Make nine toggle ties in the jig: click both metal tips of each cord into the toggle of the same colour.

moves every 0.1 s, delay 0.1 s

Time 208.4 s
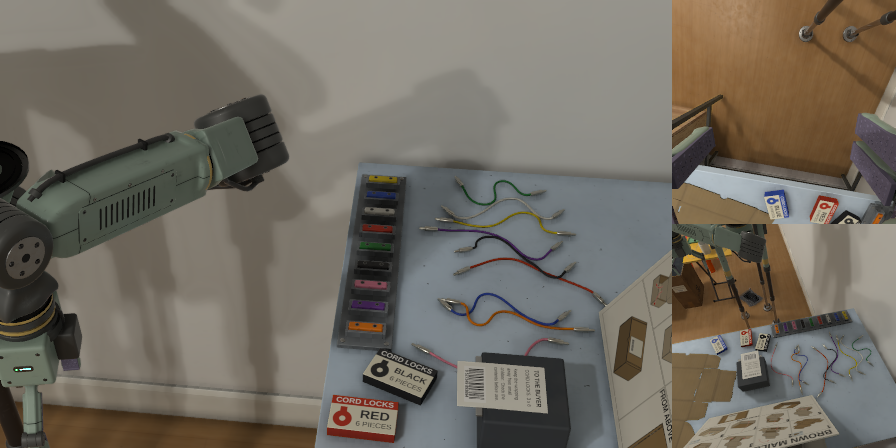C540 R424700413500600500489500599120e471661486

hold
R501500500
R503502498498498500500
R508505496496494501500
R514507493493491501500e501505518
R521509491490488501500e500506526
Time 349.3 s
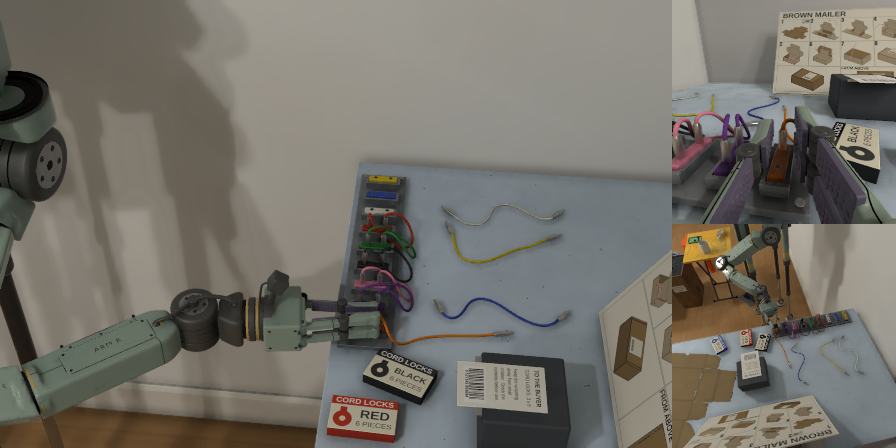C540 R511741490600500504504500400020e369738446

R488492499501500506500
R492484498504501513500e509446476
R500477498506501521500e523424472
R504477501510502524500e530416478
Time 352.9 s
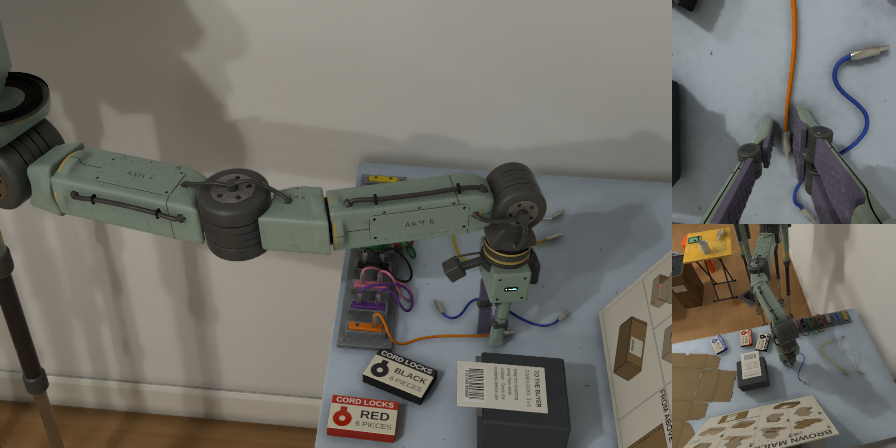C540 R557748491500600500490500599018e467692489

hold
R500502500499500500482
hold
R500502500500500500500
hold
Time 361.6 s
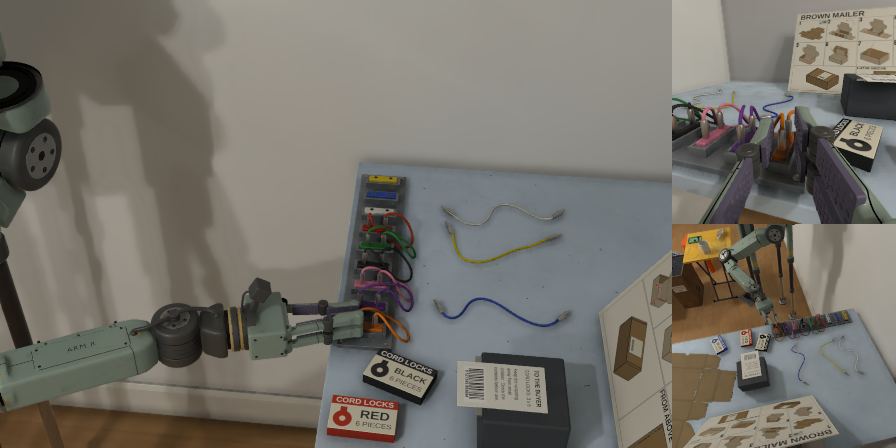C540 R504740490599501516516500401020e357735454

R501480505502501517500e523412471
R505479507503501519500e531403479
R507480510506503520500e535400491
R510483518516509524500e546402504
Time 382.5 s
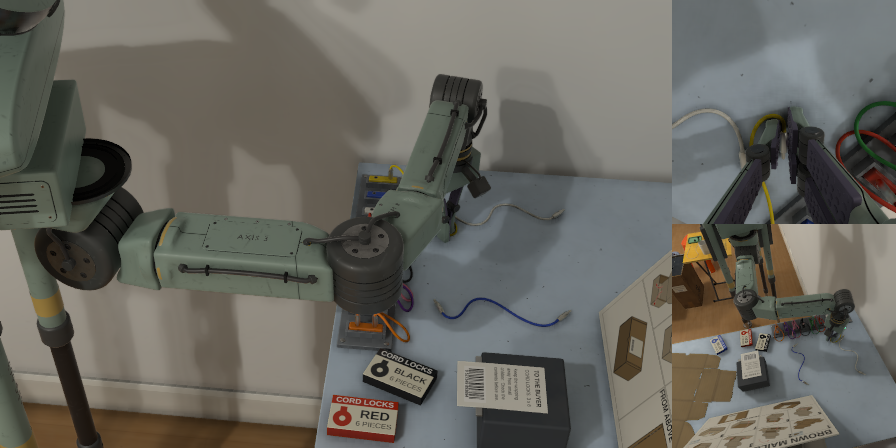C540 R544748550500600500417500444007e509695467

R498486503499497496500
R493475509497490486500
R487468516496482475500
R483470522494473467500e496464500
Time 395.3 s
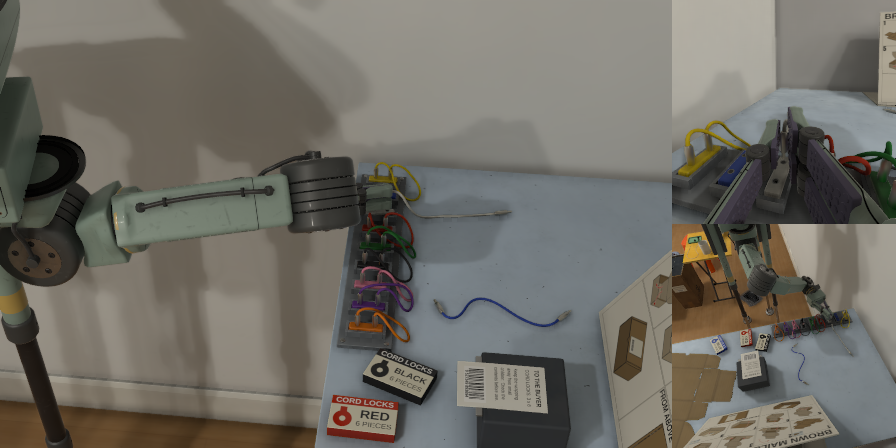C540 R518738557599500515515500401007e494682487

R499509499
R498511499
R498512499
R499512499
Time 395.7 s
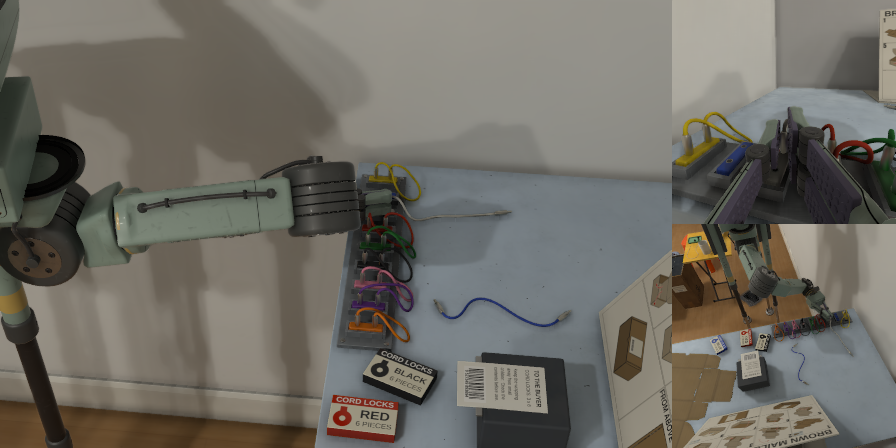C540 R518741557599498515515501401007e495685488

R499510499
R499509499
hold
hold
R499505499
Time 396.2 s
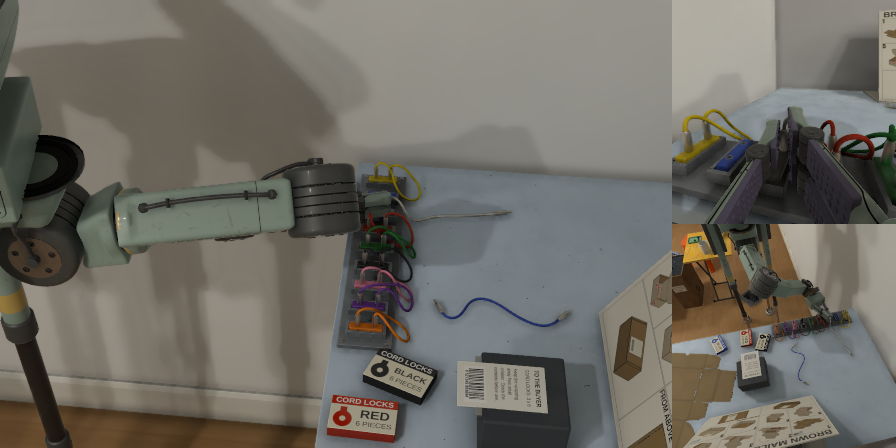C540 R517741557599497515515501401007e495686489

R499501499499500503513
R499501499499500503500
hold
hold
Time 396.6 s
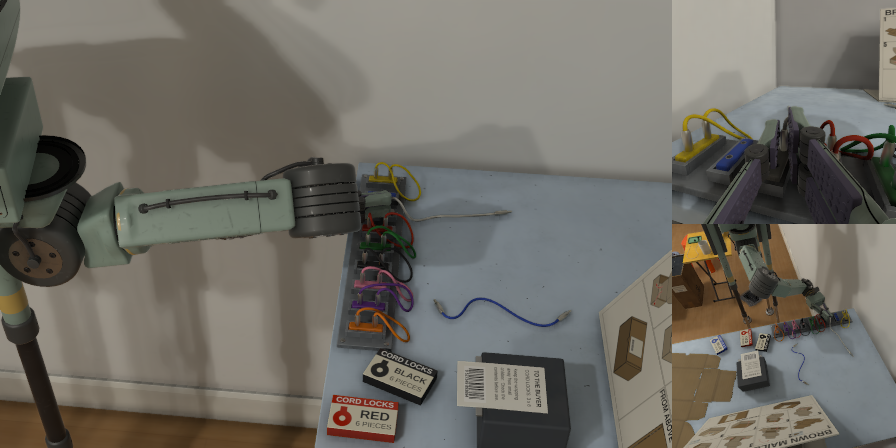C540 R517741557599499516516500401010e495686488

hold
hold
hold
hold
R494496499500500502500e499494501
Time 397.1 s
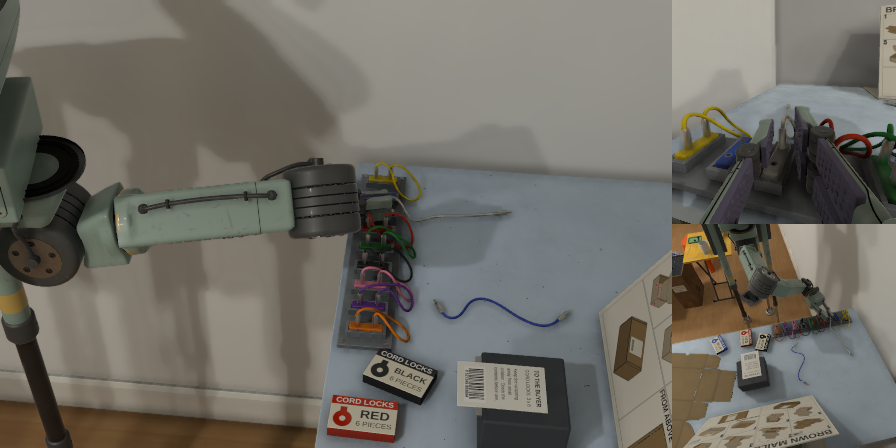C540 R517741557599500515515500401020e495686487

R489491498500500507500
R493480498502501518500
R502471498506503529500
R509472499518508533500
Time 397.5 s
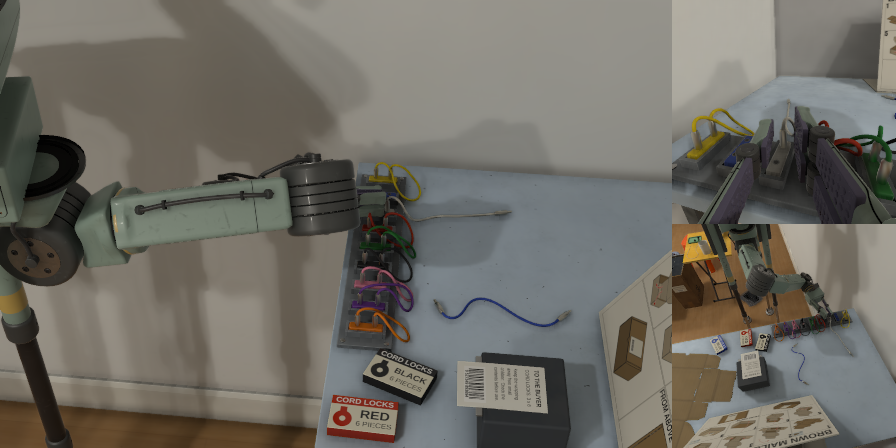C540 R514737557598513515515503401020e494681483

R515481500529514530500
R520489501534521527500
R521493501533524524516e501534488
R521495502532528523500e502532499
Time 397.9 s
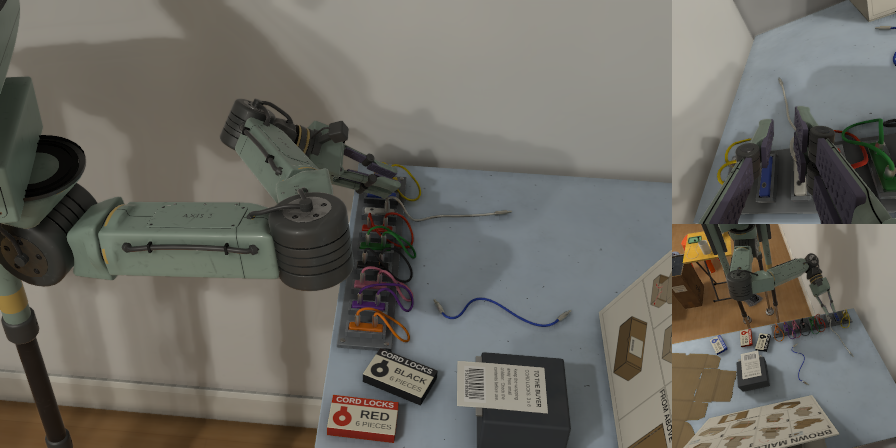C540 R520728557585551510486540409020e492685464

R521496502530530521500
R521498502529533520500e504519510
R521498501527535519500e503503511
R522499502525536518500
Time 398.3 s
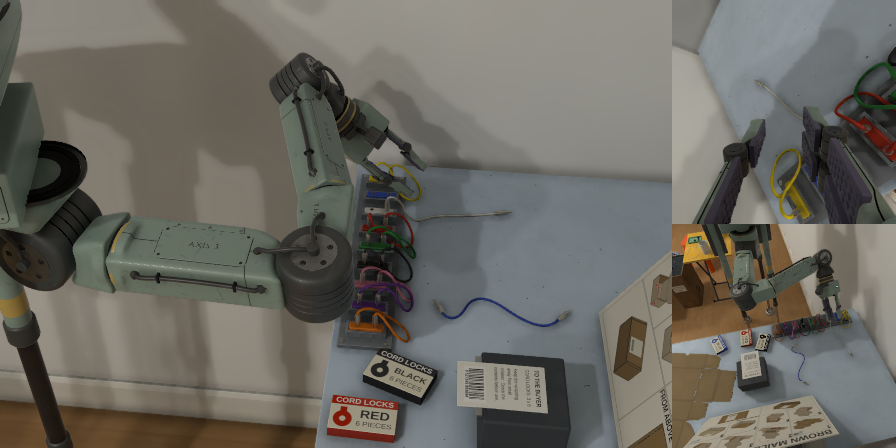C540 R529726557567574504436560453036e494697466

R523500503523538518500e503501515
R524501503521540517500
R524499503519541516500
R525502504518542516500
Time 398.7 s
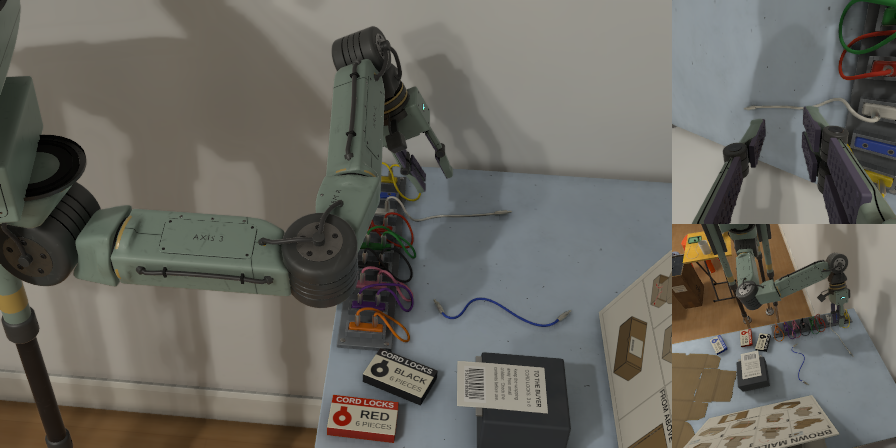C540 R539726558545589500412545518036e495698473

R527503504516544516500
R528505504512544516500
R529507504510543515500
R529510504507538513500
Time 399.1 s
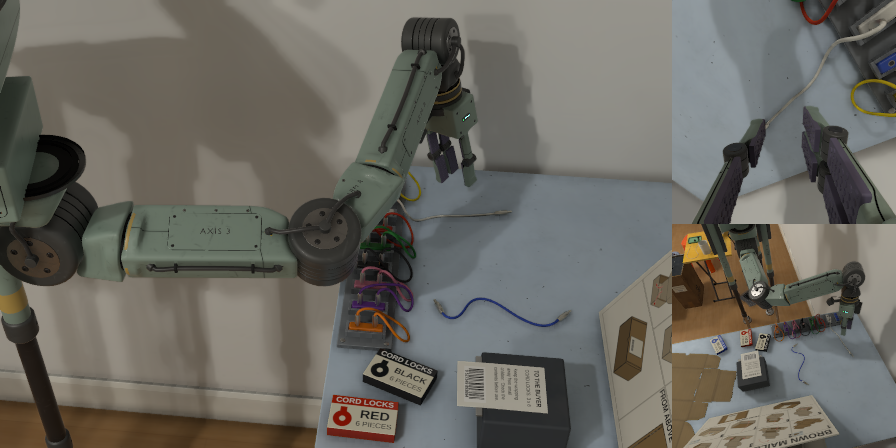C540 R550727560521598501436513576036e496700487

R528511503504531511500
R525511503502524508500e494473535
R520510502501515504500
R516506500501507501500
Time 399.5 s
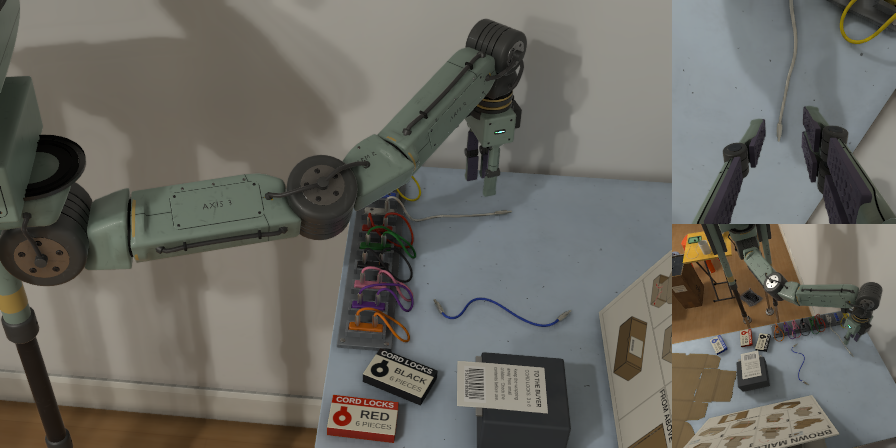C540 R562732562502600502478498598036e494694504

R508504501
hold
hold
hold
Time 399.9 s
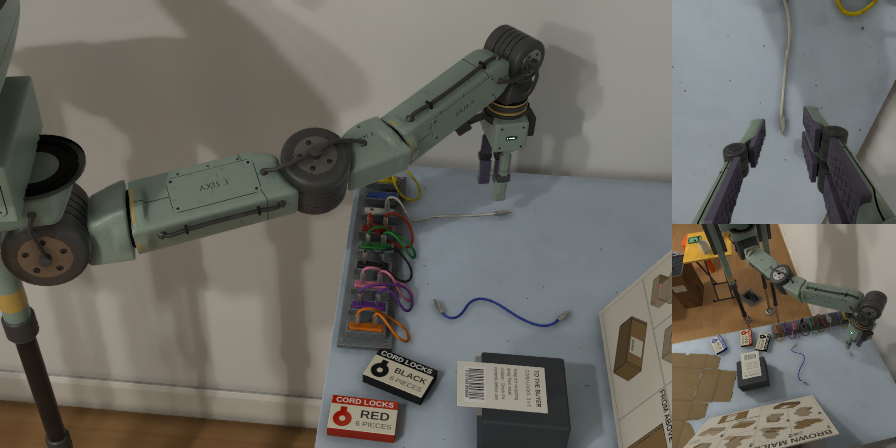C540 R565734562501600503485497599036e492690510

R502514499499500499482
R504527498498500499500
R503532499
R501527500
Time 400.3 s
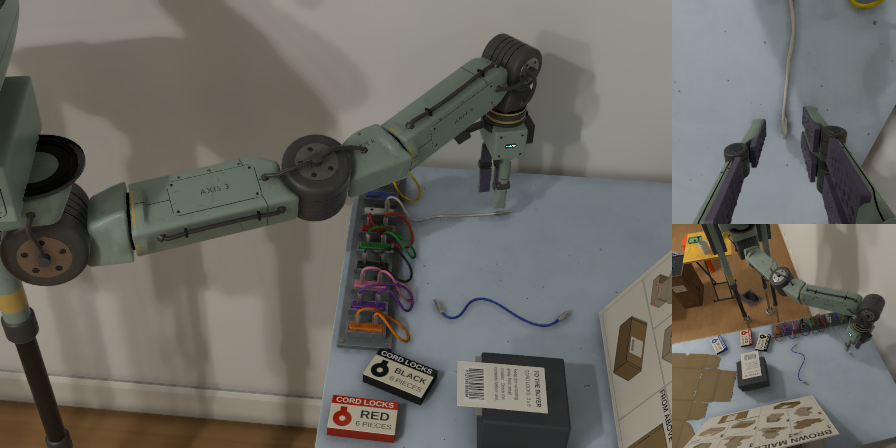C540 R566740562502600502484499599032e492694510

R500518500
R500509500
hold
hold
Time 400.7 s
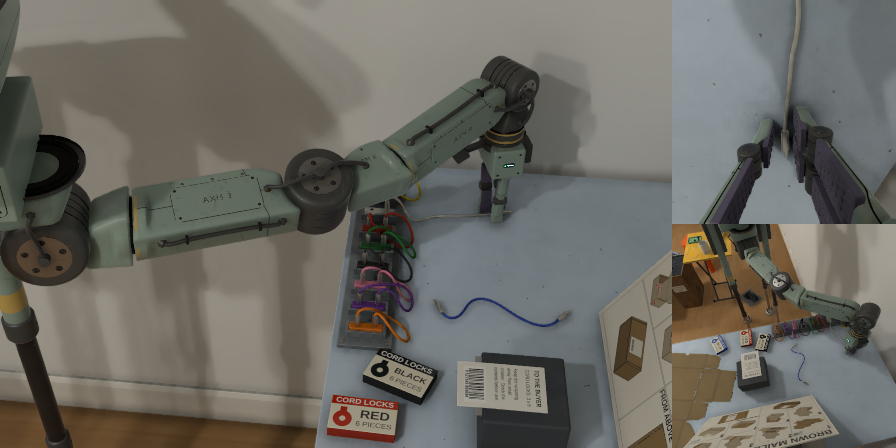C540 R567748562502600501484499599018e493698509

R500502500500500500491
R500502500500500500491
R500502500500500500491
R500502499499500500487
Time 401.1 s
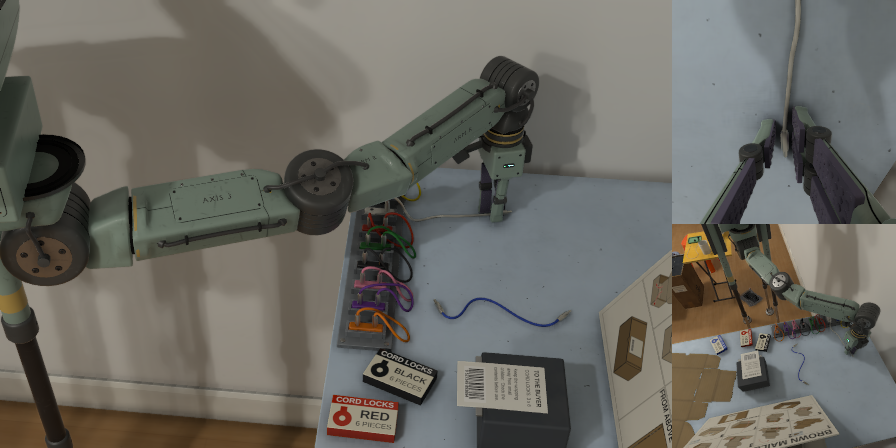C540 R566748562502600502484499599013e493698508

hold
hold
hold
hold
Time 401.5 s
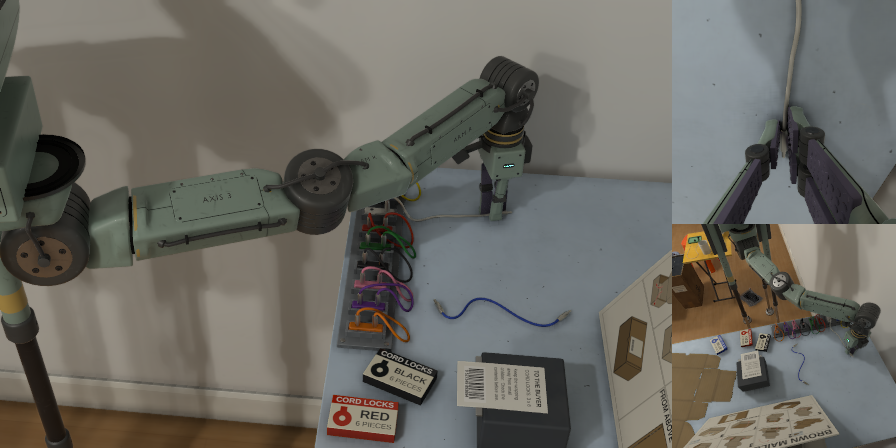C540 R566748562502600501484499599007e493698509

hold
hold
R499495500500499500500
R497488500500497499500
R492481499499488494500
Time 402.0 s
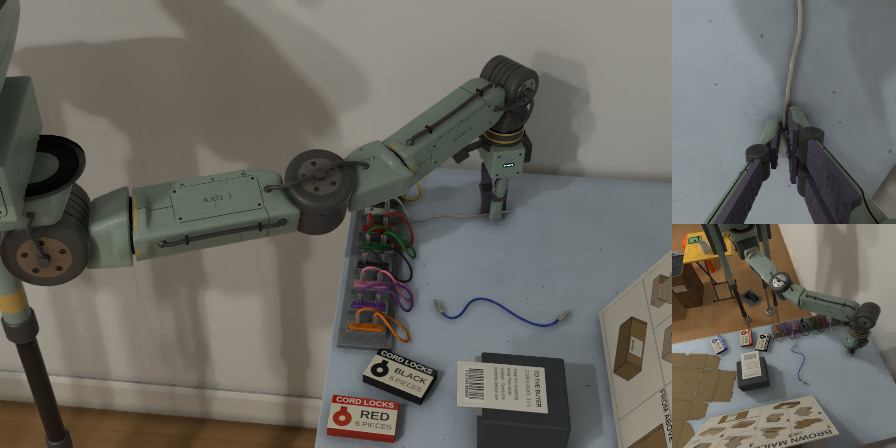C540 R566747562502600501483500599007e493698508

R488480498497479489500e507503458
R483480497494471485500
R479481498491463483500
R476483498488457481500
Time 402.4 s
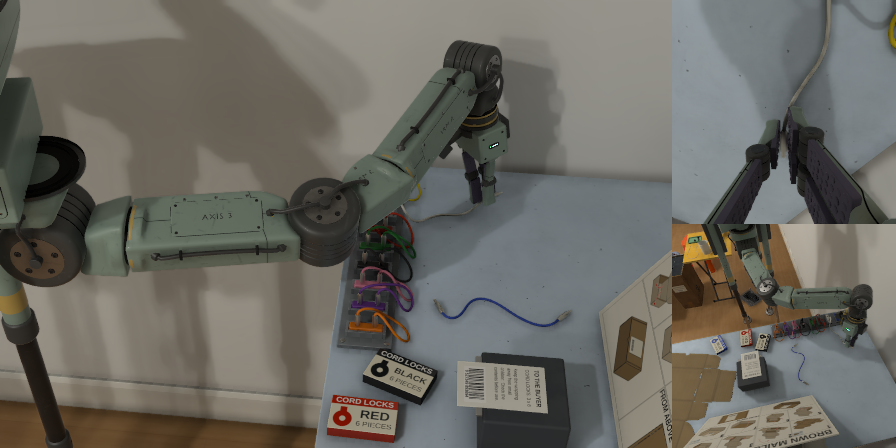C540 R560738561521598499452512587007e495699493

R475487497484455480500e499493459
R476489497482456480500e498487464
R476490498479457480500e497485470
R476491498477458480500e496483474
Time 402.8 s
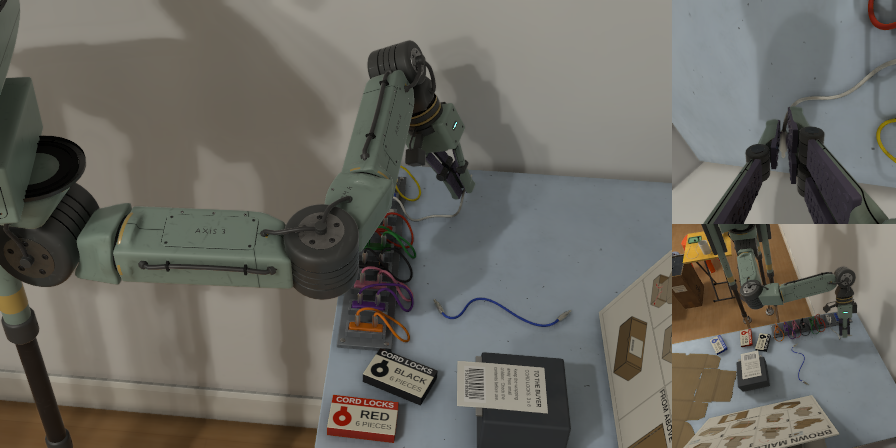C540 R550732560551586500419548534007e495697476

R477492499475461479500e495478477
R476493498473462477500e493472477
R476493498471464476500
R476493498470468476500
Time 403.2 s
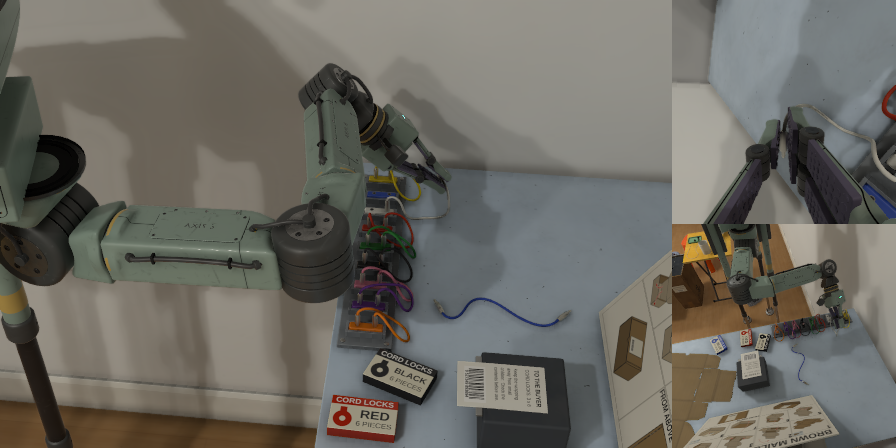C540 R540729559575566508440573466007e493688465

R475494499469470474500
R474495499467472472500
R474496499466476471500e496476509
R473497499465480469500e501493516
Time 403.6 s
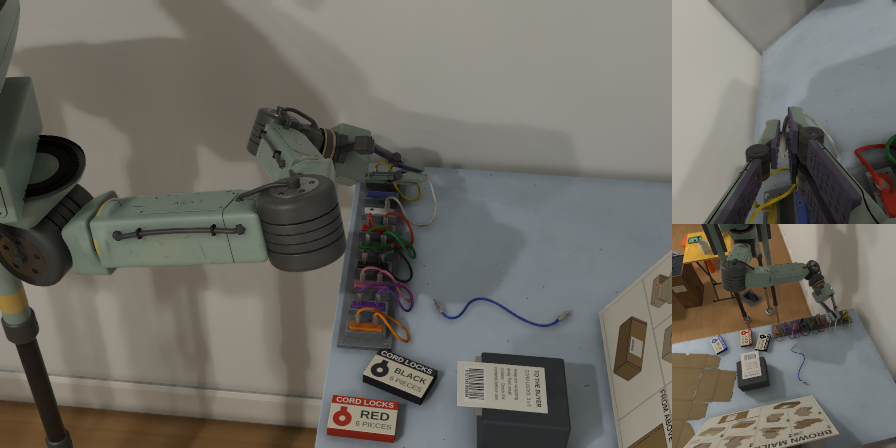C540 R529726558591538519494557418007e490673462

R471499499464485467500e505498528
R471504499469491469500e509510534
R472515500480496477500e511523537
R478523500490499487500e510527531
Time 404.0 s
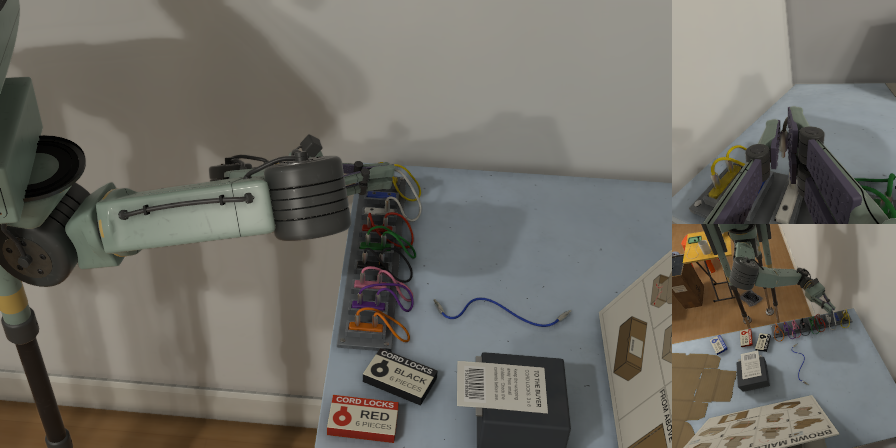C540 R516728558596506527527507404007e491672472

R489521501496500494500e506521522
R497515500
R500508500
hold
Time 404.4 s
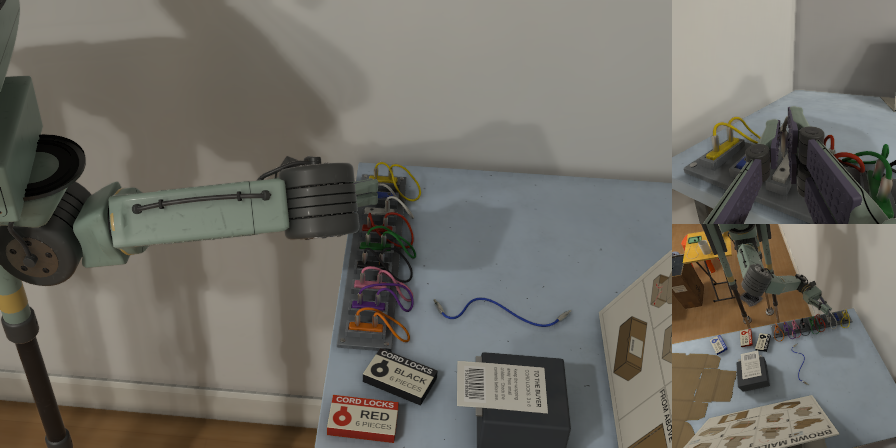C540 R512735558596500528528499404007e494681482

hold
hold
R499501500
R498502499501500501500
R498504500
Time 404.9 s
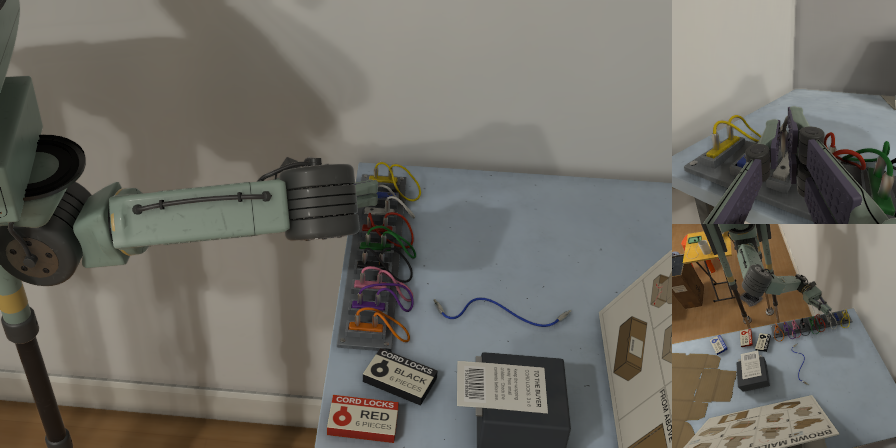C540 R511736558596500528528500404007e494681482

R499506500
R500507500
R500508500
R499509499
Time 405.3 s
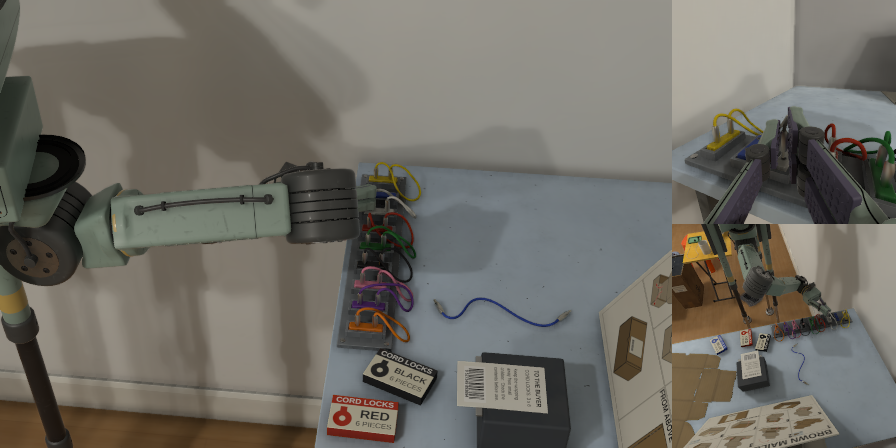C540 R511738558596500527527500404007e495683482

R498510499e501515498
R499512499e501519494
R499513499e501517494
Re500510497
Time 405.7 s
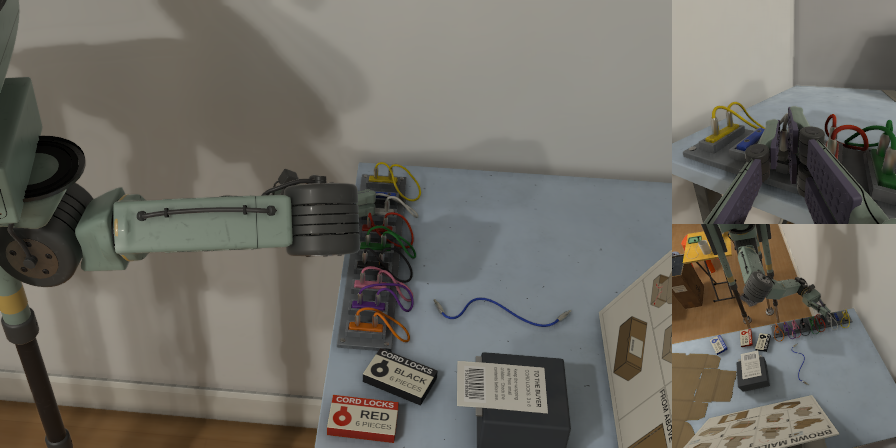C540 R511741558596499527527501404007e495689482

R499508499499500502500
hold
hold
R499504499e500503495
R499501499499500503513e500505490
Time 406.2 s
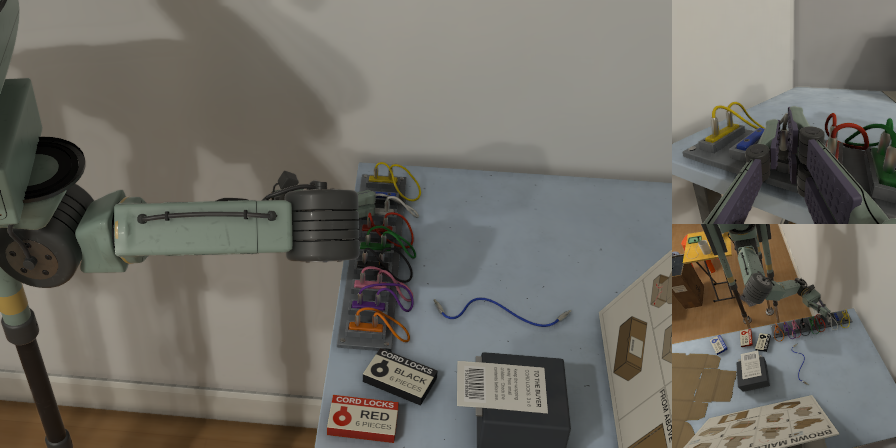C540 R511741558596497527527501404007e495690481

R499500499
hold
hold
hold
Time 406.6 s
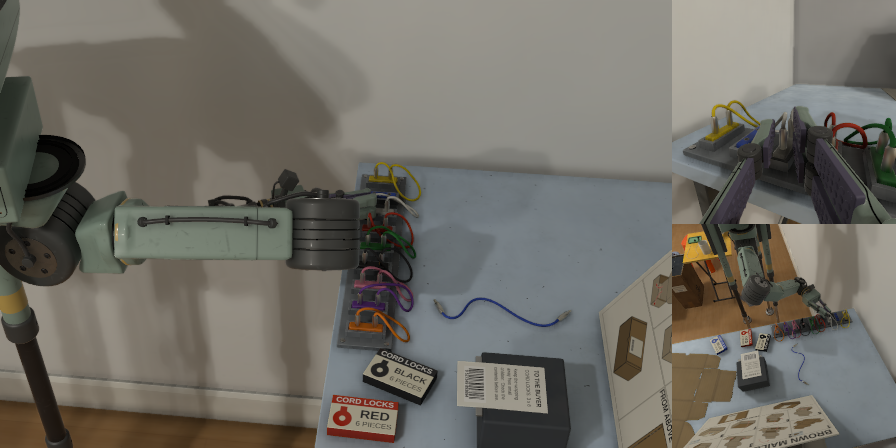C540 R511741557596500527527501404020e495692479

hold
R494496498499500502500
R490491496498500506500
R495479494497501518500
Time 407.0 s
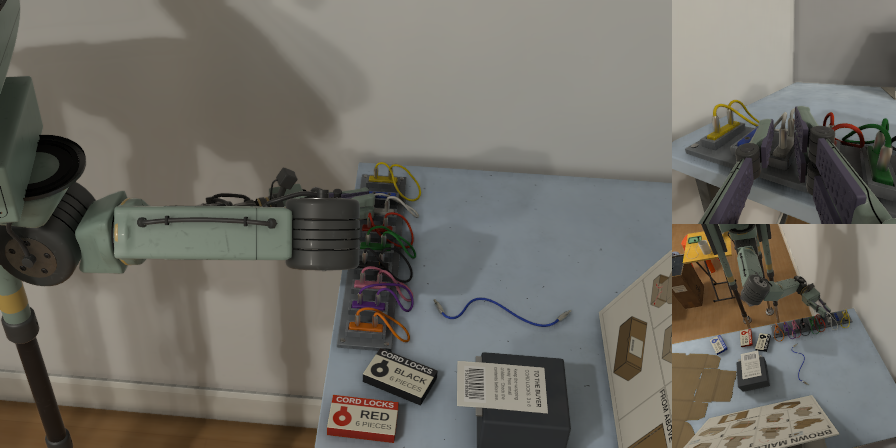C540 R509740557596503527527501404020e495691478

R503469493497503529500
R511471489505508536500
R520479484513515539516
R525488477517522537500
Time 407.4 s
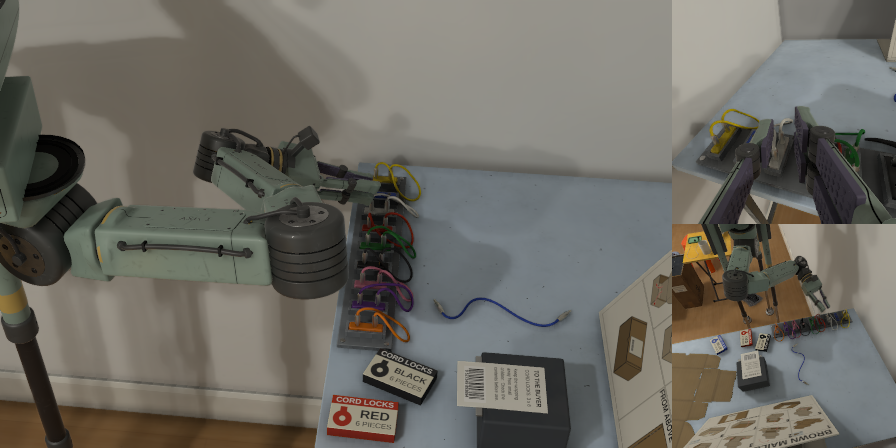C540 R511729553588543520516514402020e491683461

R525493472518527535500
R523497467518531533500
R521499462517534531500e492506482
R520501459515536529500e491493482
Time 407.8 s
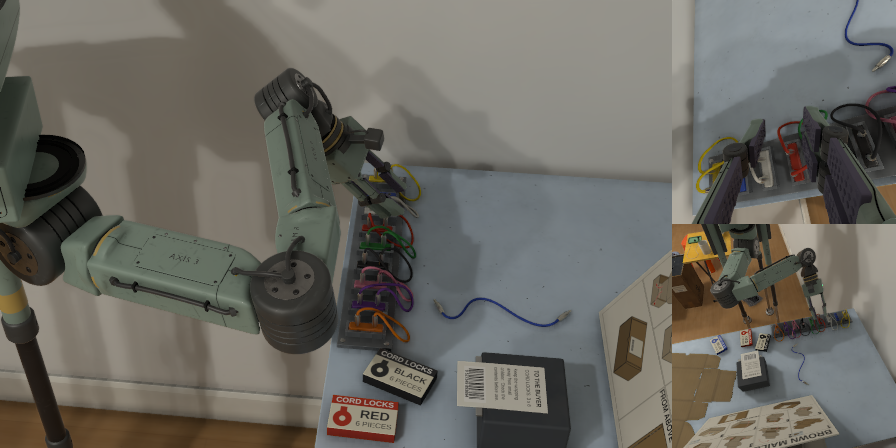C540 R522726540560580506462535414036e488693448

R520501457512537528500e491487484
R521506453511538527500e490487484
R522509449509538526500e490491484
R521513452506532522500e493501488
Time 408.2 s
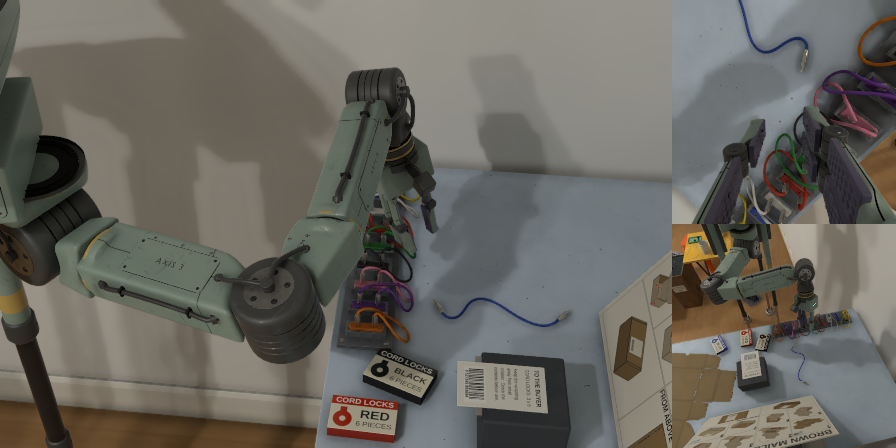C540 R531727520523597499412520457036e483688441

R520516457503524518500e495501492
R516516467502514511500e495495493
R510510481500505504500e496494495
R504505491e497497496
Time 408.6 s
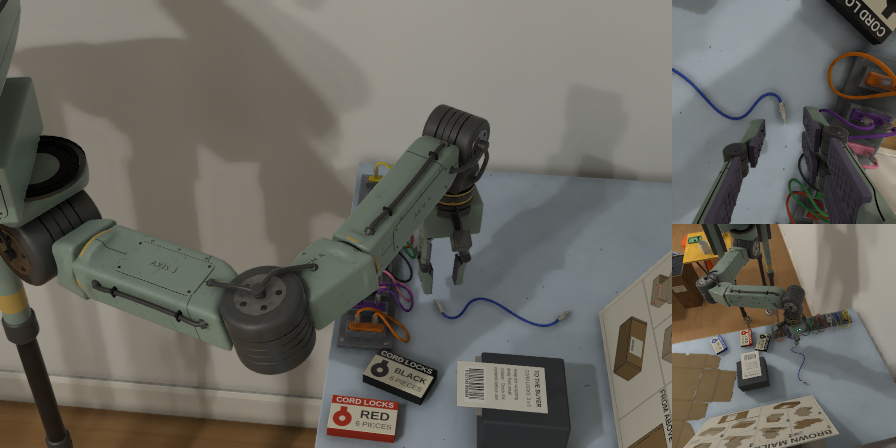C540 R539733504500600501401500487036e481688436

hold
R500501500500500499500
hold
R500501501500499500482
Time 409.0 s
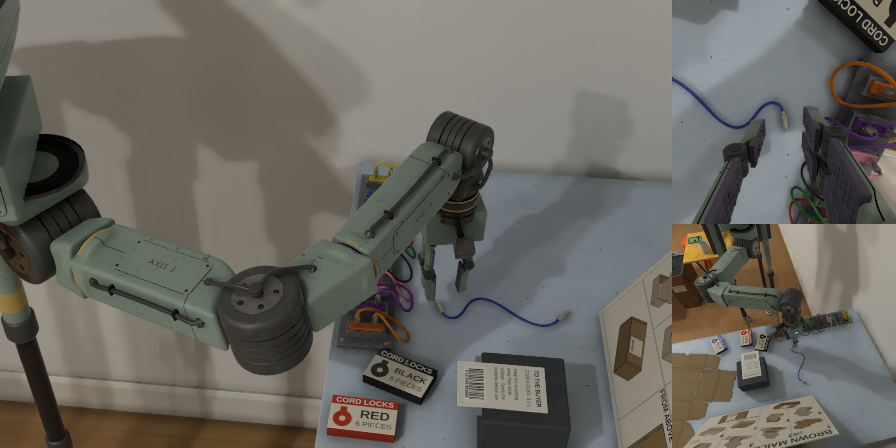C540 R539734502500600500401500487036e480687436

R501512501500490500500
R501525502499481500500
R501530502499485500500
R500527501500494500500
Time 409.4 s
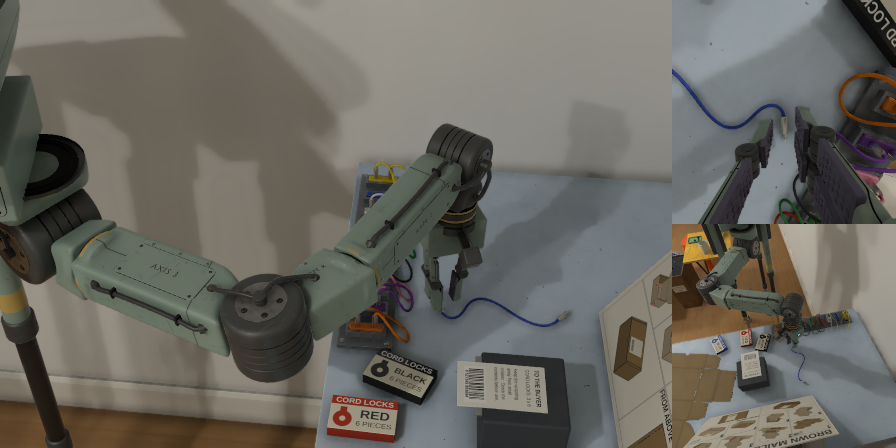C540 R540741503500600500405500470018e481690436

R500519499
R500510499e500502497
R501503499
R501501497
